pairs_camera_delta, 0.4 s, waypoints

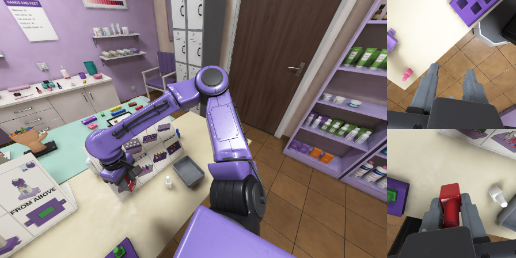R -242 199 498, 1 77 64, 24 -62 75, 27. L -385 299 104, 0 78 63, 99 7 -9, 36. Base. Head -62 39. Camera 1459, 0 -78 -63

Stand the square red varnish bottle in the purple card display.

R: position x=-45 y=+80 z=-78 rotation rx=-0.4 ry=+7.4 rz=+6.8 grip=-9 | L: position x=+0 y=+0 z=+0 rotation rx=+0.1 ry=+0.0 rz=+0.0 | base forward=+0 left=+0 turn_left=+0.0
